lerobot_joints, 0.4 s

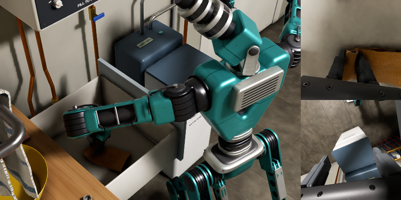R joints 103 52 -84 117 -75 101 -113, 379 -195 1018, 0 0 -100, 0 100 0, 94. L joints 68 62 -112 97 62 -48 163, 391 356 653, 12 5 -99, -91 -40 -13, 29. Torso joints 151. Camera -669 788 2041, 59 -38 -71, -54 -84 0
{"right_j1.pos": 102.7, "right_j2.pos": 51.7, "right_j3.pos": -83.7, "right_j4.pos": 116.6, "right_j5.pos": -75.5, "right_j6.pos": 100.8, "right_j7.pos": -113.3, "right_grip.pos": 100, "left_j1.pos": 67.5, "left_j2.pos": 62.2, "left_j3.pos": -112.2, "left_j4.pos": 96.7, "left_j5.pos": 61.8, "left_j6.pos": -47.9, "left_j7.pos": 163.4, "left_grip.pos": 30, "t1.pos": 151.4}

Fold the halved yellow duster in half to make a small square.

{"right_j1.pos": 102.7, "right_j2.pos": 51.6, "right_j3.pos": -83.7, "right_j4.pos": 116.5, "right_j5.pos": -75.4, "right_j6.pos": 100.9, "right_j7.pos": -113.3, "right_grip.pos": 100, "left_j1.pos": 67.2, "left_j2.pos": 62.3, "left_j3.pos": -112.1, "left_j4.pos": 96.7, "left_j5.pos": 59.4, "left_j6.pos": -47.3, "left_j7.pos": 164.9, "left_grip.pos": 43, "t1.pos": 151.2}
